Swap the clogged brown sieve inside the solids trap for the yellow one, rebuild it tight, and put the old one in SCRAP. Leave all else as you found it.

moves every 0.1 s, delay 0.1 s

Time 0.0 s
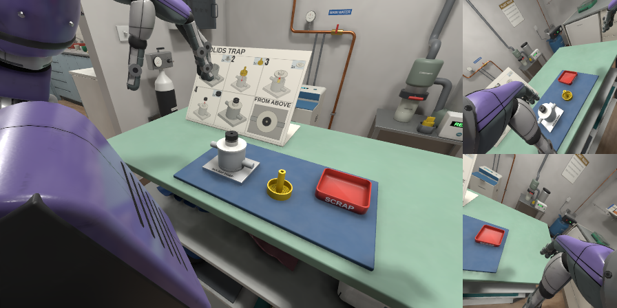C533 R559529275500600500584500554096t515488623i521606624m504606625r487607622e584494202 L477518336500600500416500446096t515512623i521394624m504394625r487393622e417532327 E557532

hold
Lm500502500
Li498500500m500519499r500511501
Li496500500m500544485r500542494
Li495500500m501555462r502563467
Lm502540457r503550448
Li498500500m502517470r502522457
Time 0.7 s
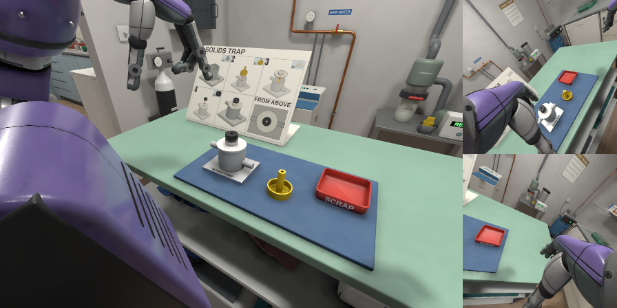C533 R559529275500600500584500554096t515488623i521606624m504606625r487607622e584494202 L477518336500600500416500446073t515512623i516396624m505453591r489457590e417532327 E557532

Lm501504488r501502478
Lm500501494r500500492
Li500501500m500500495r500500496
L502502502500503500500t500494501i500506501
L505506506500507500500t500489501i500511501
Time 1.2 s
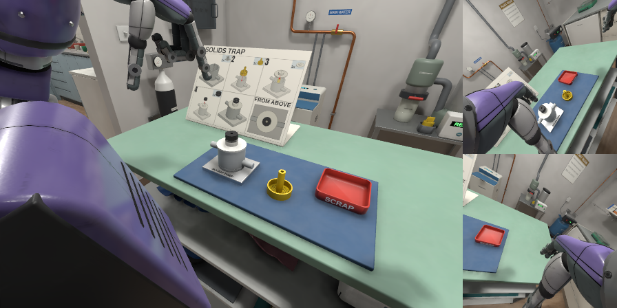C533 R559529275500600500584500554096t515488623i521606624m504606625r487607622e584494202 L477518336500600500415500447069t515511623i515397624m506457575r490460566e417532327 E557532

L508510510500512500500t500488501i500514501e497507499
L511513513500516500500t500487500i500514500e497506498
L512515514500517500500t500487500i500513500
L512515514500517500500t500487500i500513500
L512515514500518499500t500489500i500505500
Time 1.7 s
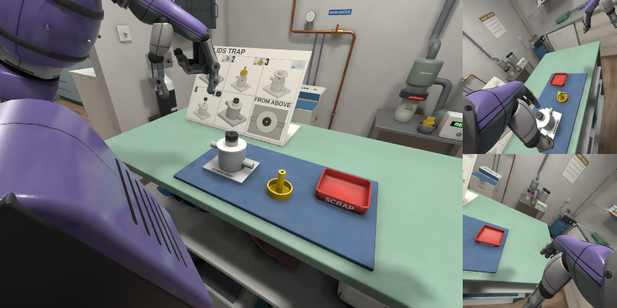C533 R559529275500600500584500554096t515488623i521606624m504606625r487607622e584494202 L482525343499600500404499472037t515490624i516419625m506457574r490460566e415534326 E557532

L513515515500518499500t500496500i500504500
L513515515500518500500t500497500
L512514514500518500500t500502500i499500500
L512515514501518500500t500492499i500509499m500500499r500500499
L513515514501518500500t500498500i500501500m500499500r500499500
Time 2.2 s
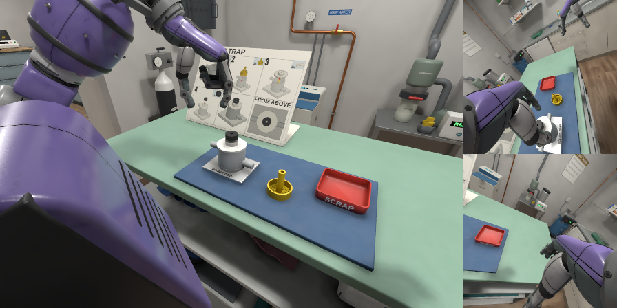C533 R559529275500600500584500554096t515488623i521606624m504606625r487607622e584494202 L489533350500600500400500505029t515484624i515424625m506457574r490460566e418534328 E557532

L513515514500518500500t500491499i501508499m500500499r500500499
L512515514500518500500t500502500i500497500m500500501r500500501
L512515515500518500500
L512514514500517500500
L512515514501517500500
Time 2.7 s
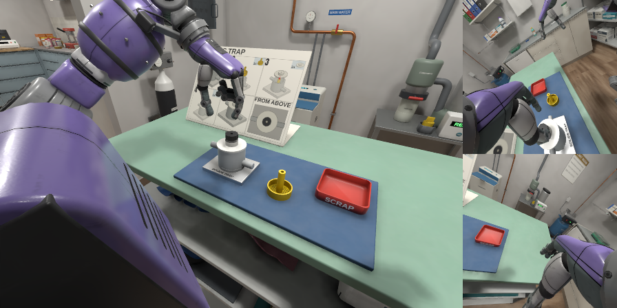C533 R559529275500600500584500554096t515488623i521606624m504606625r487607622e584494202 L495540358500600499407500537027t515482624i515425625m506456575r490460567e426532334 E557532

L512515514501518500500
L510514511500514500500
L506512506500508500500
L503509503500504500500
hold
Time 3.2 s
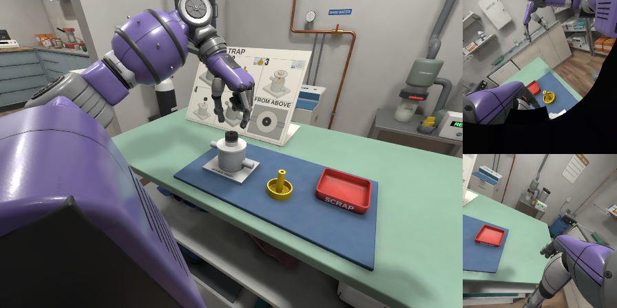C533 R559529275500600500584500554096t515488623i521606624m504606625r487607622e584494202 L500547363500600500417500556027t515483624i515424625m506456575r490460567e432531337 E557532

L500501501
hold
L500500500
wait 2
L499504500
L498510499t500499500
L498513499t500495500i500504500
